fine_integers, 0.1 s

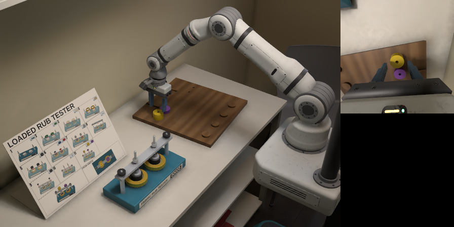R 700 31 81, 1 0 -100, 100 -1 1, 57. Base. Camera -286 1307 1203, 47 -66 -58, -81 -59 1
69978,3066,8075,22231,22097,41,5668,0,0,0

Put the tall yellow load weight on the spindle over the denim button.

69988,3097,7764,22220,22090,33,5668,18,1,0
